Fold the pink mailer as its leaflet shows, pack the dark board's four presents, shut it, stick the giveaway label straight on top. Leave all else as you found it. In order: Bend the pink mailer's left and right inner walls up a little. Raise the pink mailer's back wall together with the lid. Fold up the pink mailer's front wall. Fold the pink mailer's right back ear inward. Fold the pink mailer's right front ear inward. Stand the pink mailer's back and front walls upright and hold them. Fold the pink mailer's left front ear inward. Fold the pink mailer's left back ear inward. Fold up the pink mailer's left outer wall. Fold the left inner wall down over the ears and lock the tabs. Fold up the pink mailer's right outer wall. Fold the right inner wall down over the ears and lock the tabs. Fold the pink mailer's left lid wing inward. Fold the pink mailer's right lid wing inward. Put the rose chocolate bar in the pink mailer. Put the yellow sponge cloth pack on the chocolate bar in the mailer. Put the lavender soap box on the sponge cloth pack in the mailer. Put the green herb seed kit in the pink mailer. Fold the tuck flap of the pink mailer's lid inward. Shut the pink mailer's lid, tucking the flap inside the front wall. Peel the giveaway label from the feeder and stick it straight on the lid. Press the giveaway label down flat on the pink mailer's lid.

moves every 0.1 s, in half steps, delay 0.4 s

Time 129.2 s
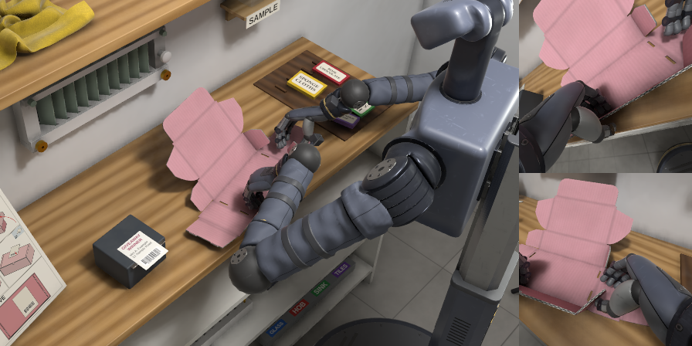C545 R535843617469585457414495551030t513524624i521569625m504569625r487570622l473572609e648811649 L523847574507600497587492451026t515474625i521433625m503432625r488432621l472430610e512805488

R501508474 Lm501500501
R502506488t502499501
Rt501498501 Li500489502
R499486504500500502500t500498501
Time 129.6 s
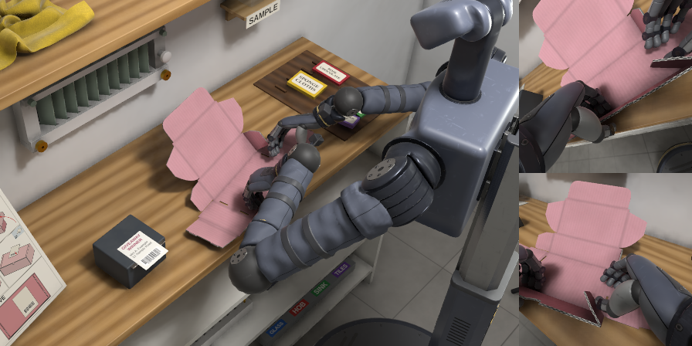C545 R532843610469585457414495552028t515526624i521569625m504569625r487570622l473572609e644815645 L523847574507600496587492451026t515474625i521433625m504432625r488432621l472430610e512805488

R500454510503500505500
R502430513503500505500t499498500e493478527
R502422513t499498500
R507440526t499498500
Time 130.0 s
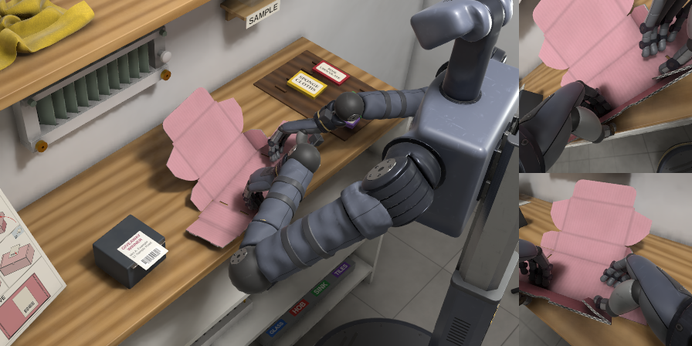C545 R532843607469585457415494552028t517526624i521569625m504570625r487570622l473572609e644817642 L523847574507600496587492451026t515474625i521432625m504433625r488432621l472430610e512805488

R517470550t499500500 Li500490502
R524490570
R525496576
R517498560 Li501490502
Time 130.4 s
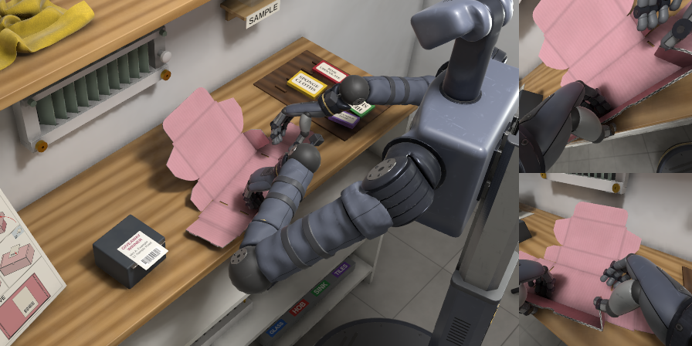C545 R533829610466584458415491551031t516524625i521569625m504570625r487570622l473572609e643813647 L523847574507600497587492451026t515474625i521432625m504433625r488432621l472430610e512805488

R507500530 Lm499500500
hold
R498502502
Lm500499500
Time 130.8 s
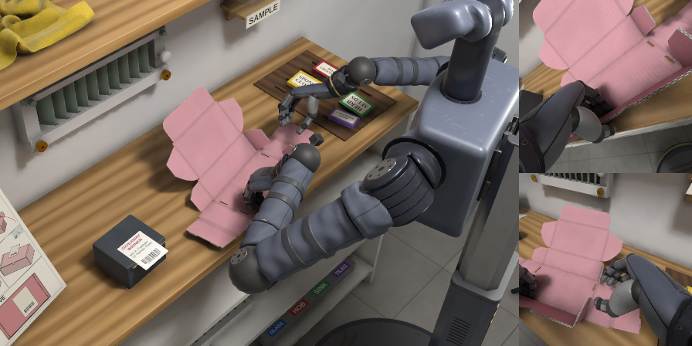C545 R539826625466584458415491551030t515524625i521569625m504570625r487570622l473572609e652801656 L523847574507600497587492451026t515474625i521432625m504433626r488432621l472430610e512805488

R493508505t500492500i500508500m500508500r500508500l500508500 Li501490502
R486516510496498501500t500483500i500517500m500517500r500517500l500517500
R481522513492496500500t500476500i500524500m500521501r500519501l500521498
R479524512490494500500t500474499i500526499m500525500r500526500l500520494
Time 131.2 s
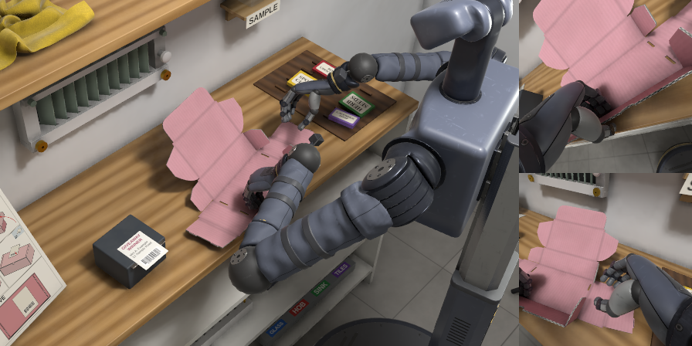C545 R539826625466584458415491551030t515524625i521569625m504570625r487570622l473572609e653800656 L523847574508600497587492451026t515474625i521433625m503433625r488432621l472430610e512805488

R479526512490494500500t500475496i500525496m500527497r500522498l499520490
R479526512492496500500t500477493i500525490m500525492r500528490l499521487
R479524512492496500500t501477488i500524485m500525486r500523487l497524480
R479524512492496500500t499478485i499516489m500516489r500521486
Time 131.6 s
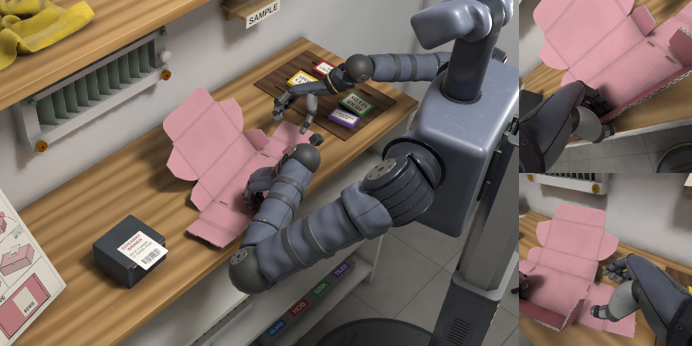C545 R537829627467583454414493550069t515505625i521590626m504588626r487588623l473592608e652801656 L523847574507600497587492451026t515474625i521433626m504432625r488432621l472430610e512805488

R479524512492496500500t497486489i500512490m500512490
R479524512492496500500t500494494i500506495m500507494r500508494l499504495 Li501490501
R479524512492496500500t501498497l499504496
R479526512492496500500t501499498
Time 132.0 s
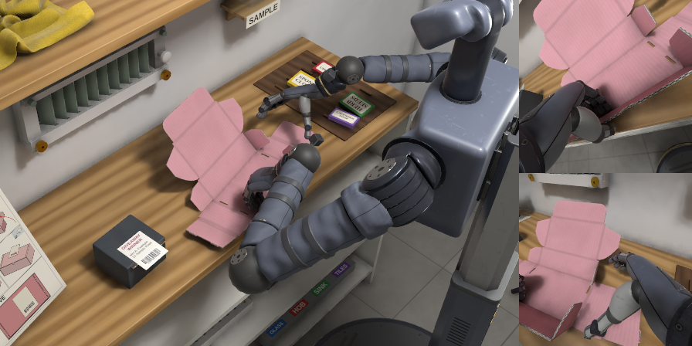C545 R533834629468579448412496547096t516474616i521621614m504621616r487620612l471617592e649801656 L523847574507600497587492451026t515474625i521433626m504432626r488432621l472430610e512805488

R479526512491496502500l499504495
R481524513490496500500
R479522504486492501500
R473520491479488506500 Lm501500500
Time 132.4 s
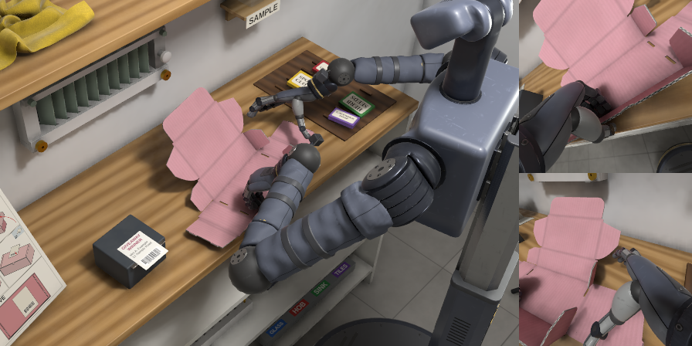C545 R529839631470576442410498544096t515464607i521629607m504630608r487631605l470623587e646802657 L523847574507600497587492451026t515474625i521433625m504432625r488432621l472430610e512805488

R475516479478488510500
R483508472486494508500
R494504468493498503500e497506495
R505502462
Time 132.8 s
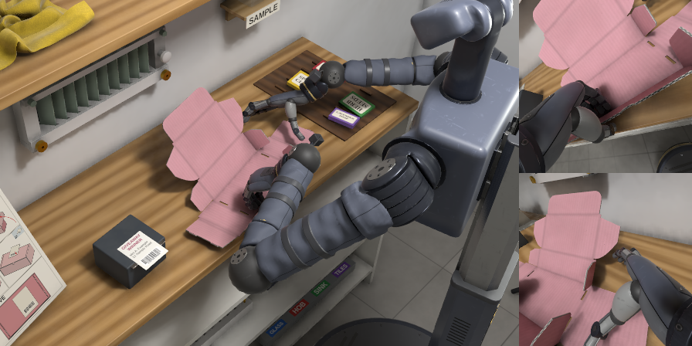C545 R524844631472567431408501538096t515464606i521629607m504630608r487631604l469625583e639805656 L523847574507600497587492451026t515474625i521432625m504432625r488432621l472430610e512805488

R516502460 Li500491502m499500500
R526502460
R529500463
R531502465500504500500
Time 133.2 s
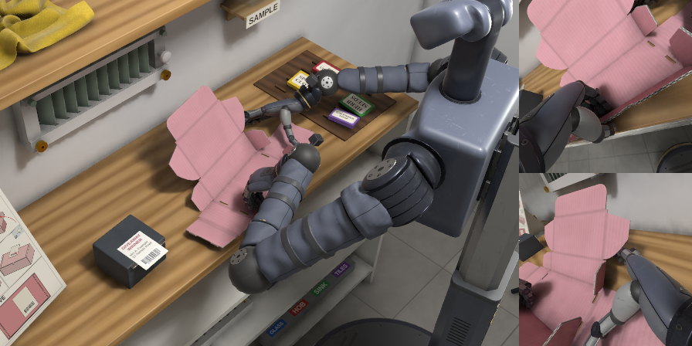C545 R522845625472561426407500535096t515464606i521630607m504630608r487631604l469625583e638807654 L523847574507600497587492451026t515474625i521432625m505433625r488432621l472430610e512805488

R522502470500512500500
R511502474500520498500
R501498484500520500500
R497500493
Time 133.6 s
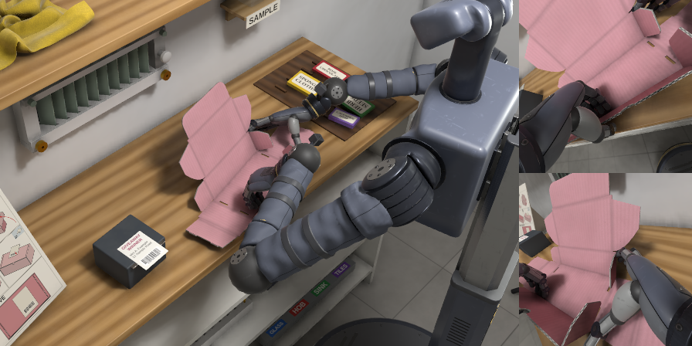C545 R528844617471561426407500536096t515464606i521631606m504630608r487631604l469625583e642807653 L523847574508600497587492451026t515474625i521433625m504433625r488432621l472430610e512805488

Ri501497502 Li501491502
hold
hold
R496500501t500507507i500499501m500492508r500491507l502493508
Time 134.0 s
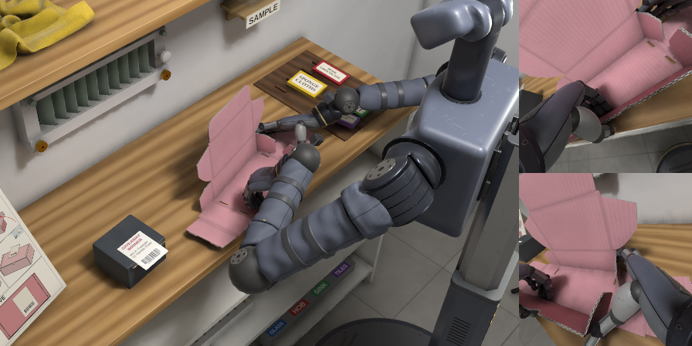C545 R530844613462561431412500548096t515464606i521631606m504630608r487631604l469625583e648811648 L523847574508600497587492451026t515474625i521433625m504433625r488432621l472430610e512805488

R493498503t500512510m500488510r500488510l503490511
R493498503m500488509r500488510l502491510 Li501491502
R493498503500502500500t501510507i501500500m500487508r500488508l501490509
R491498502t501506505m500499500r500493505l500494505
R491496502t501502501i500497502m500498500r500503498l500502498
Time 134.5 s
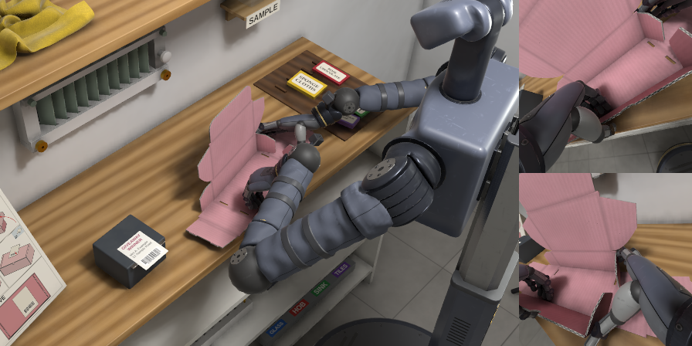C545 R529844613462561431412500548096t514466609i521630607m504627612r487627608l470622587e648811648 L523847574507600497587492451026t515474625i521433625m504433625r488432621l472430610e512805488

R491496502t501504501i500494504m501497499
R491496502t502508503i500492505m501495501
Ri501495503 Li501490502
R498498502t501512505i501494505m500491504r500496503l499498501
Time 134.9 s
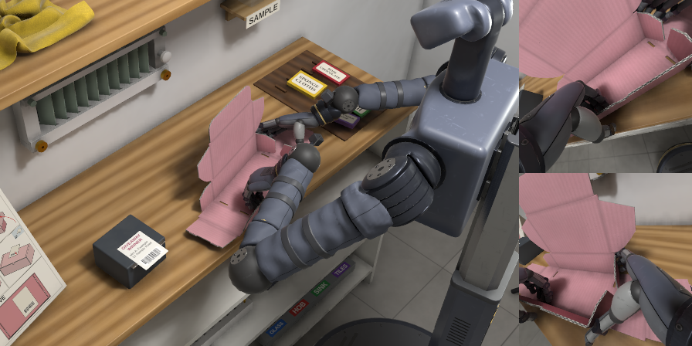C545 R529843614462561431412500548096t514474616i521630607m503619618r487614618l472610598e648811648 L523847574507600497587492451026t515474625i521433625m504433625r488432621l472430610e512805488

Ri501495504m500491504r500495503
Ri501495503m500491503r500495503l499498502
Rt501507503i501495503m500490503r500496502l500499500
Rt501507502m500490503
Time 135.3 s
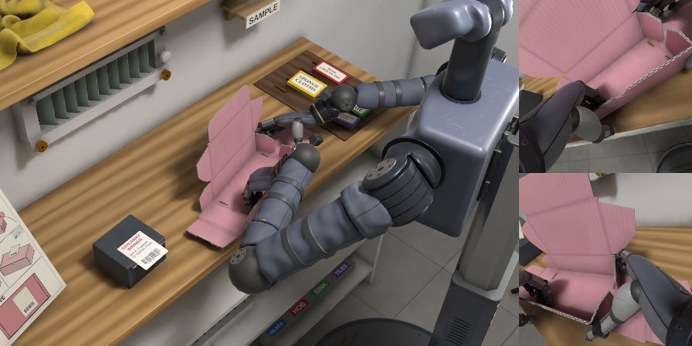C545 R528843614461561431413500549096t514478617i520623611m504617618r487620614l472614595e647811648 L523847574507600497587492451026t515474625i521433626m504433625r488432621l472430610e512805488

Rt500506502m500490503r500498501l500499501
Rt500507502i501497502m501489503r500498502l500499501
Rt500508502i501497502m501488503r500497502l500498502
Rt500509502i501497502m500488503r500497502l500497502
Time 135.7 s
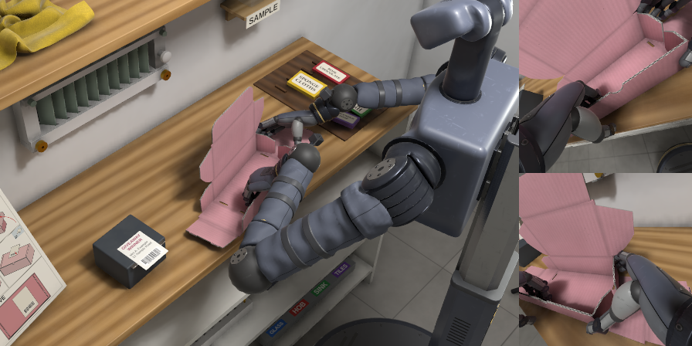C545 R528842615461561431413499549096t514485620i520618615m503613621r487614618l472610598e647811648 L523847574507600497587492451026t515474625i521433626m504433625r488432621l472430610e512805488

Ri501497502m500488504r500497501
R496502497t500509502m500487503l500498501
Rt500510502m500487503r500498501l500499501
Rt500511502m500486503r500498501l500498501
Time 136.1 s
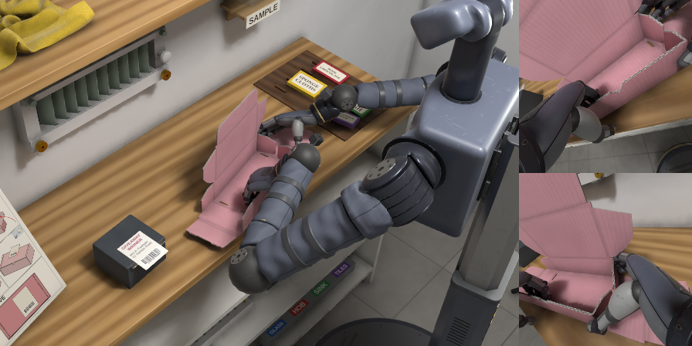C545 R528842615461561431413499549096t514487621i520615617m504612622r487612619l472609599e647811648 L523847574507600497587492451026t515474625i521433626m504433625r488432621l472430610e512805488

Rt500511502i502498501m500485503
Li501491501
Ri502498501
hold
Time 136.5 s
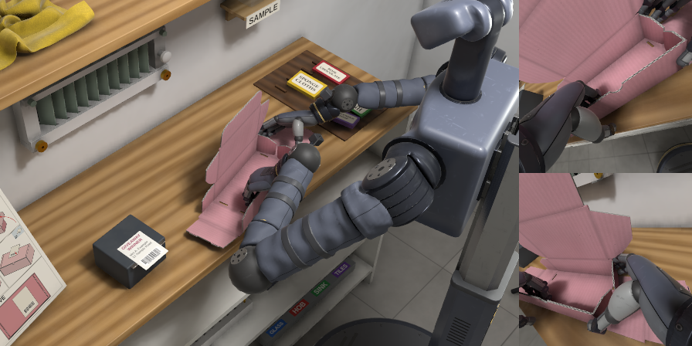C545 R528842615460561431413499549096t513488621i520614618m504611623r487608621l472606601e647811648 L523847574507600497587492451026t515474625i521432626m504433625r488432621l472430610e512805488

hold
L498484510504500511500t500502500i501489501m500498500r500498500l500498500e494496513
Ri501499501m500483504 L496454522513498527500e491494525
L499440526520498536500i500499500e496496530
R502502500500500498500 L510446522519500538500i499507499e501502529
L512452521521500539500i499508499e502504531
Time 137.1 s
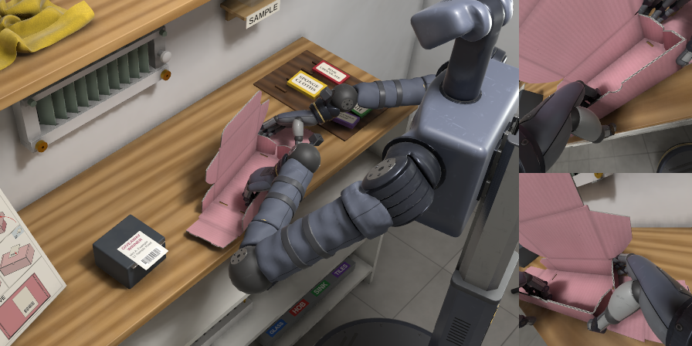C545 R528842615461561431413499549096t514489621i521614618m504612623r487607621l472604602e647811648 L523847574507600497587493451027t515474625i521431626m504433625r488432621l472430610e511805489

L508454522521500539500e502502531
Ri501499500 L495462528520500536500
L483468536518500534500i500501500
L467472545520500536500
